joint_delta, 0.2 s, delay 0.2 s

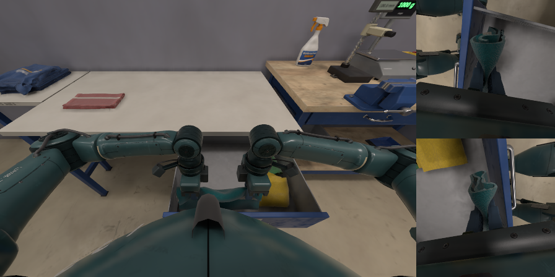R joints 64 42 -79 127 80 -97 -7, 293 -127 819, -17 0 -99, -99 0 17, 10. L joints 68 25 -84 119 80 -96 2, 294 45 816, -17 0 -99, 99 -1 -17, 9. Torso joints 327. Base. Head 0 46. Camera 110 0 1256, 70 0 -72, 0 -100 0

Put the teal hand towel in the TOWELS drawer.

R462485483410521521431495 L458494488412528522423496 B500500500 E500500
